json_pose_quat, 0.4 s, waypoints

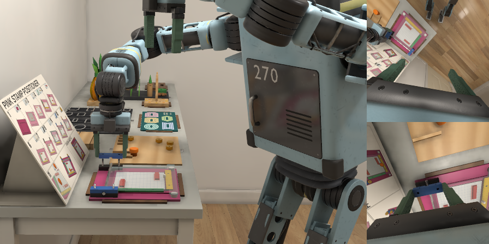R 422 -339 881, 0 0 -100, -86 50 0, 69. L 430 -43 1228, 0 0 -100, 0 100 0, 110. Base. Camera 979 879 1325, -54 -81 -25, -84 55 4
{"right": {"position": [0.422, -0.339, 0.881], "rotation": [0.000, -0.498, 0.867, -0.001], "gripper": 0.069}, "left": {"position": [0.430, -0.043, 1.228], "rotation": [0.000, -0.001, -1.000, 0.000], "gripper": 0.110}, "base": [0.000, 0.000, 0.000]}

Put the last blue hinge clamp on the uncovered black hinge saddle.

{"right": {"position": [0.423, -0.340, 0.861], "rotation": [0.001, -0.502, 0.865, -0.001], "gripper": 0.065}}
